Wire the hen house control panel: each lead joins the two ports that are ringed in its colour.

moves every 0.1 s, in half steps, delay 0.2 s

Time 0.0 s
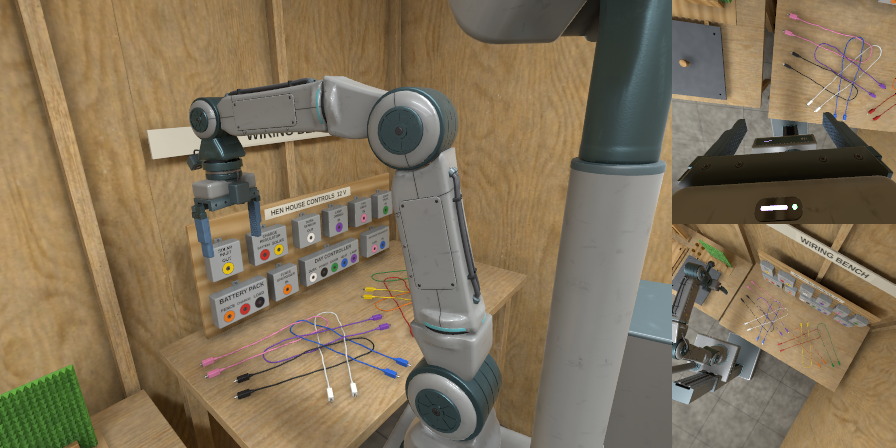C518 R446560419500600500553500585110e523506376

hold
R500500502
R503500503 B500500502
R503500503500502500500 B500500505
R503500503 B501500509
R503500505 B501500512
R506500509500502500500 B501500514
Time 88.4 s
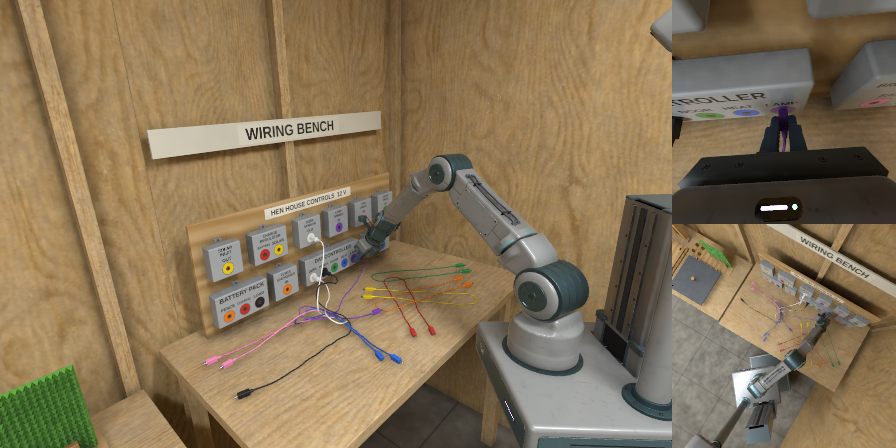C518 R511646590456579543570500571011e573546505

hold
R498500500502500501500
R500500498
hold
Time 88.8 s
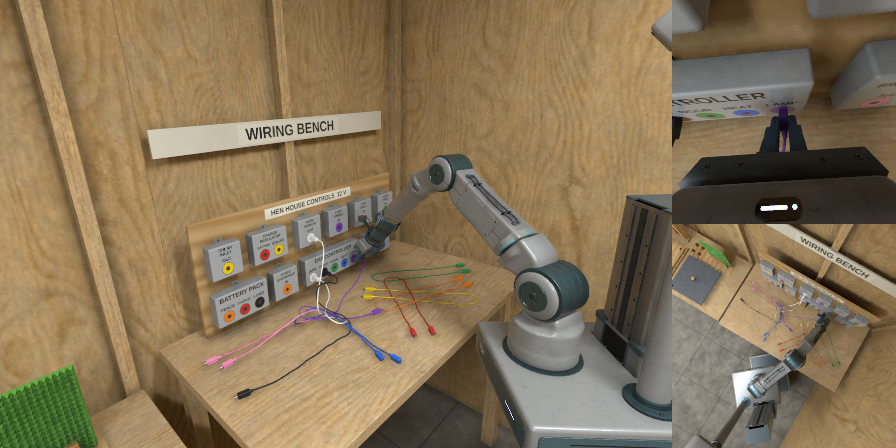C518 R511646590456579543570500571011e574546505

hold
R501500498500500500519
hold
hold
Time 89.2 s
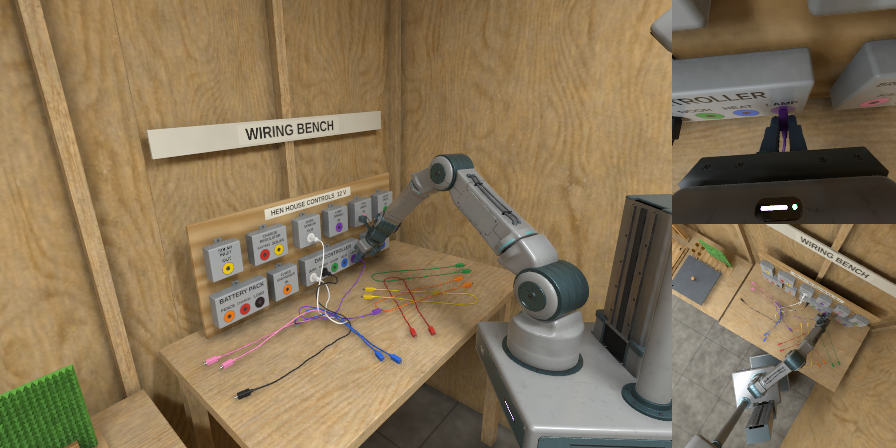C518 R511646590456578544570499571013e574546505

R500498500
R500496500
R503482497
R510462491
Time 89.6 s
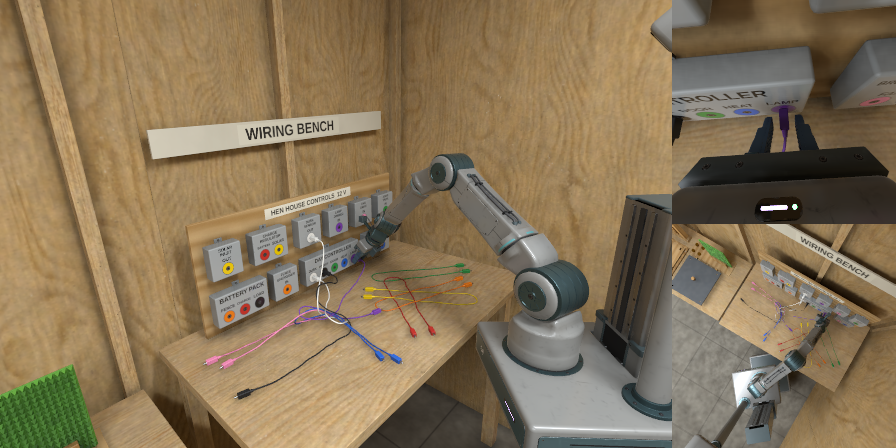C518 R511646590456578544570500571030e574546505

R516438483
R521418478
R524404473500502500500
R527400466500506500500
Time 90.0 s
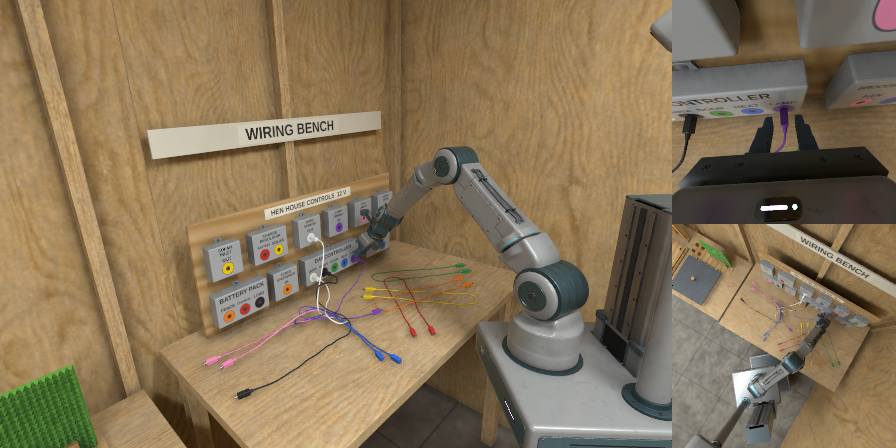C518 R514635587456578544570500571030e577538499

R524412449498520500500
R520432433498534499500
R510462427498546499500
R505486431498550499500e425480389
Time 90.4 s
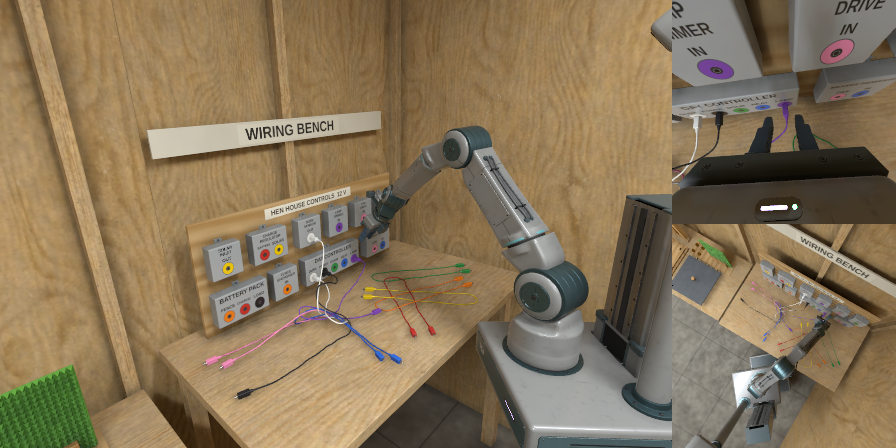C518 R519619580460578547576500565030e578527488

R504500433498552499500e418498395
R504502435498554499500e415510394
R503504431498554499500
R503504429498556499500
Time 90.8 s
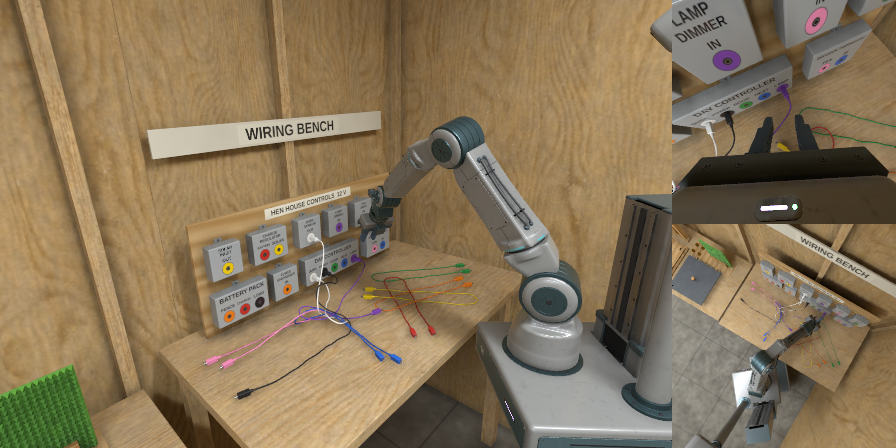C518 R521616566478580556593500536030e565522466

R502504427500558498500
R500502426500558498500
R502502425500558500500
R502502427498558500500
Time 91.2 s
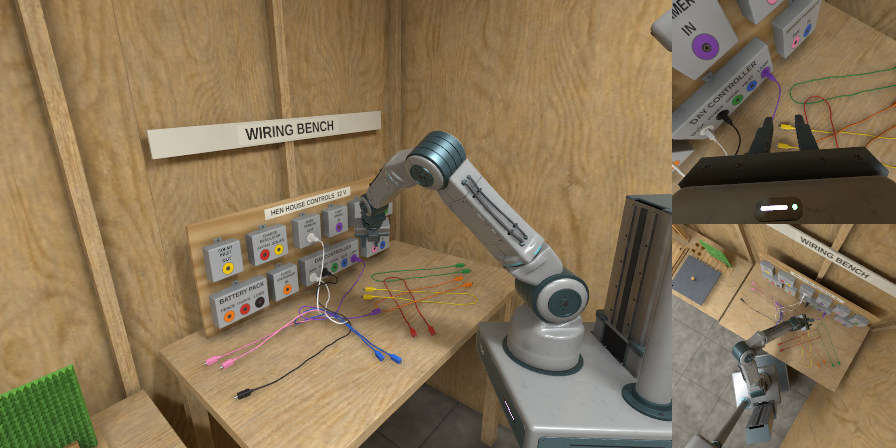C518 R522616550504581559600500493030e544531439

R502502427498558500500
R502502427498558499500
R504506427498558499500
R504510427498558500500
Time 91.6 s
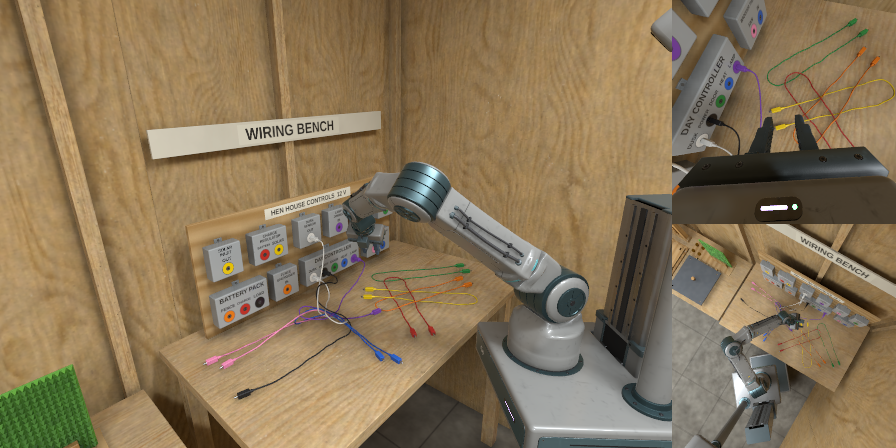C518 R522616535526581552589501454030e534543425

R503530431498554500500
R502558435498550500500
R503584454498538500500
R501602473498522500500
